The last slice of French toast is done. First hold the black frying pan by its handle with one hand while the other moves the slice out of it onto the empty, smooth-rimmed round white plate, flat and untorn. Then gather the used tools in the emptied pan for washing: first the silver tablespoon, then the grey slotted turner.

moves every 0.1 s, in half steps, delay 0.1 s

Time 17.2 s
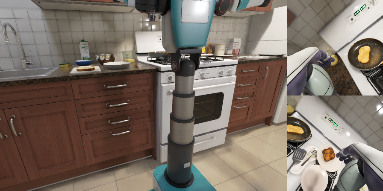C519 R636444588500600500466500594093t515490622i521603619m504605623r487605619l472601598e677437502 L527451575500600500534500406093t515510622i521397619m504395623r487394619l472398598e467423509

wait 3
Re502508504 Le498496500
Re502514508 Le496492500
Re500522514 Le496490500
R500502498e494542526 L500502498e496490500
Re488556538 Le496488500
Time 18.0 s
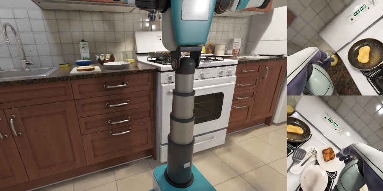C519 R636444588500600500466500594093t515490622i521603619m504605623r487605619l472601598e677439504 L527451575500600500534500406093t515510622i521397619m504395623r487394619l472398598e466422509

Re484548534 Le494484500
Re484530522 Le494482500
Re488518512 Le494482500
Re490512506 L500502498e496482500
Re490506502 Le496482500
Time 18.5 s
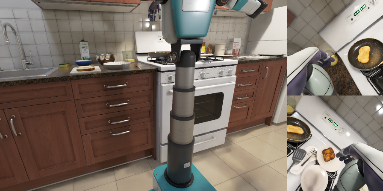C519 R636444588500600500466500594093t515490622i521603619m504605623r487605619l472601598e673450511 L527451575500600500534500406093t515510622i521397619m504395623r487394619l472398598e465418509

Re490502500 Le496480500
Re490500498 Le496480500
Re492498494 Le496482500
Re492496494 Le496482500
Re492496492 Le496482500
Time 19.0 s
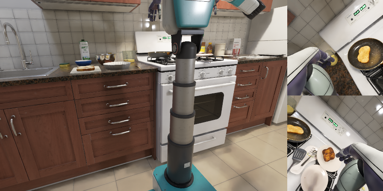C519 R636445588500600500466500594093t515490622i521603619m504605623r487605619l472601598e671451511 L527451575500600500534500406093t515510622i521397619m504395623r487394619l472398598e464411509

Re492494492 Le496480500
Re492492490 Le498480500
Re492492490 Le498482500
Re492490490 Le498482500
Re492490488 Le498482500
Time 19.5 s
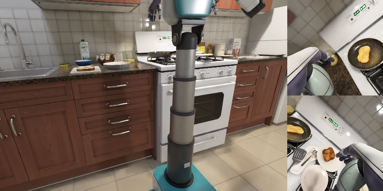C519 R636445588500600500466500594093t515490622i521603619m504605623r487605619l472601598e668449508 L527451575500600500534500406093t515510622i521397619m504395623r487394619l472398598e463406510

Re492488488 Le498480500
Re494490490 L500498498e498484500
Re496492492 Le500488500
R500498498e496494494 Le500492500
Re498494498 L500496500
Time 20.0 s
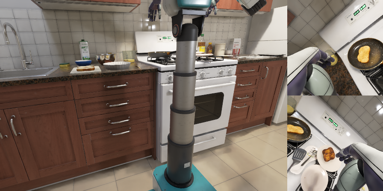C519 R636445588500600500466500594093t515490622i521603619m504605623r487605619l472601598e667447506 L527451575500600500534500406093t515510622i521397619m504395623r487394619l472398598e463403510

hold
hold
hold
R498502500500502500500 L502500500500502500500
R494520494500512500500t500504500i500497501m500496500r500496500l500498501 L512512498504510500500t500496500i500503501m500504500r500504500l500502501
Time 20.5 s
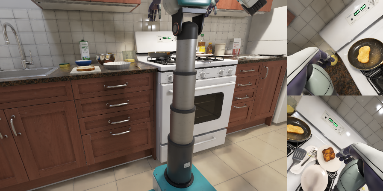C519 R636445588500600500466500594093t515490622i521603619m504605623r487605619l472601598e667446505 L527451575500600500534500406093t515510622i521397619m504395623r487394619l472398598e463402510

R490544486500522500500t500507500i500494502m500493500r500493500l500495503 L524528498508520500500t500493500i500506502m500507500r500507500l500505503
R486560482502530500500t500510500i500491503m500490500r500490500l500493504 L532540498512528500500t500490500i500509503m500510500r500510500l500507504
R484566482502536500500t500510500i500490503m500489500r500490500l500494503 L538546498512534500500t500489500i500510503m500511500r500510500l500507503
R484570480502538500500t500511500i500489502m500489500r500489500l501493503 L540548498512534500500t500489500i500511502m500511500r500511500l501507503e498530498
R484570480500536498500t500511500i500489501m500489500r500489500l501492503 L540548500512534498500t500489500i500511501m500511500r500511500l501507503e498526498
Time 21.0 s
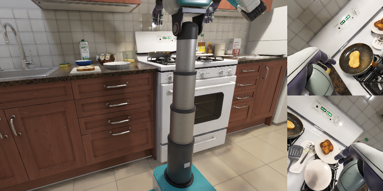C519 R633459585500600501491499600076t515502622i521593622m504593623r488593620l472594602e664456499 L535461575500600508511508401076t515498622i521407622m504407623r488406620l472407602e463408510

R484570480500536498500t500510500i500489501m500489500r500489500l501491503 L540546500514534498500t500496500i500503500m500501500r500505500
R484572480500536500500t500507500i500490500m500489500r500489500l500490503 L538550498514534500500t501482499i500508501m500504500r500504500l500505502
R484570482502536500500t500506500i500495500m500490500r500490500l500490502 L538546500514534500500t500503500i500503500r500501500l499500500
R484570480502536500500t500505500i500498500m500495500r500496500l500492502 L538546498512532498500t500503500i500503500m500505500r500503500l500502501
R484570480500536498500t500506500i500496500m500496500r500497500l500497501 L538546498512532498500t499504500i500499499l500502501
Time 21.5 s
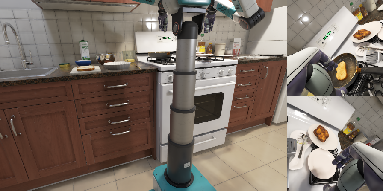C519 R629479579501600502525498597048t515515622i521578623m504576623r488577620l472579607e657467490 L546474576505598520480520404055t515486622i521418624m504415623r488415620l472413605e463416509

R486570480500536498500t500499500i500497500l500498500 L538548500512534498500e506530498
R486572482500536500500t501514497i500488499m500493499l500499500 L538548500512534500500t500488498i500503500m500504499e510528500
R484572482500536500500t500499500i500498500m500499500 L540548500514534500500t500499500i500501500m500500499e514532500
R484570480502538498500t500501500m500501500 L540548500514534498500m500499500
R484570480502538498500t499497501 L536548500512534498500i500498500
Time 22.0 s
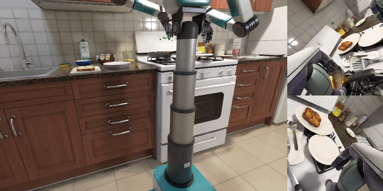C519 R625500574502600502560497580037t515521622i521572623m504572623r488575620l472576607e643480482 L558488577514595529448532421052t515485622i521419623m504418622r488417620l472415606e467427509

R484570480500536500500 L536546500512532500500
R484568482500534500500 L538546500512532500500
R486564484500532500500 L536542498512530498500
R488556484502530500500 L530536500510526498500
R490544486502524498500 L522530500508520500500
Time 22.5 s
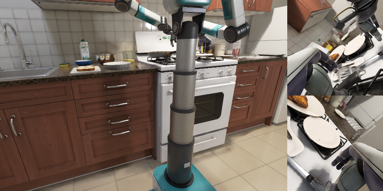C519 R621518569502600502582497557038t515521622i521574623m504574623r488575620l472576607e629487477 L568500577523591533428539442055t515487622i521417623m504417623r488417620l472415606e473435510

R492532490500516498500e482508498 L518520500506516500500
R496516496500508500500 L510510500
R500504498
hold
hold
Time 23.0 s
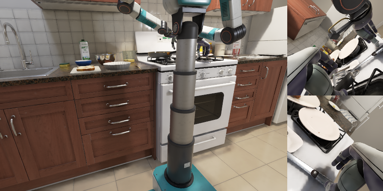C519 R620523568503600502586496551038t515521622i521574623m504574623r488575620l472576607e627488477 L571503577526590534424541449055t515487622i521417623m504417623r488417620l472415606e476437510

hold
hold
R500526498
R498550494
R496550492
R498536494
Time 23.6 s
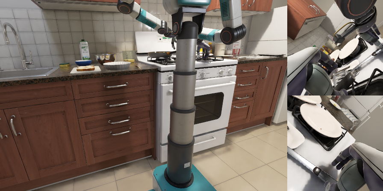C519 R620528567503600502586496551038t515521622i521574623m504574623r488575620l472576607e626488476 L571503577526590534424541449055t515487622i521417623m504417623r488417620l472415606e476437510

R498520498
hold
R500500500
Rt500503500i500497500m500498500r500497500l500493501
Rt500506500i500494500m500495500r500494500l500490501
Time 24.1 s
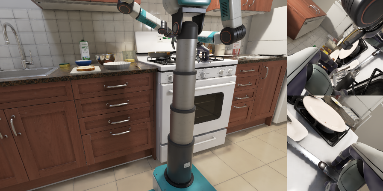C519 R619533567503600502586496551037t515521622i521573623m504573623r488574620l472575608e625489474 L571503577526590534424541449055t515487622i521417623m504417623r488417620l472415606e476437510

Ri500494500m500495500r500494500l500492500
Rt500505500i500494500m500495500r500494500l500499500
Rt500504500i500494500m500495500r500494500l500501500
Rt500504500i500494499m500495500r500494500l500498500
Rt500505500i500494499m500495500r500494500l500499500
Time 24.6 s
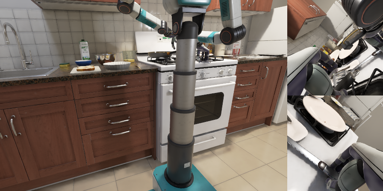C519 R619533567503600502586496551022t515528622i521565623m504566623r488565620l472569608e625489474 L571503577526590534424541449055t515487622i521417623m504417623r488417620l472415606e476437510

Rt500505500i500495499m500495500r500494500
Rt500500499i500502500m500495500r500494500l500498500
Rt500505498i500501500m500499499r500498499l501494500
Rt501513496i500497500m500499499r500496499l501493500
Rt502521493i499492498m500498498r500497499
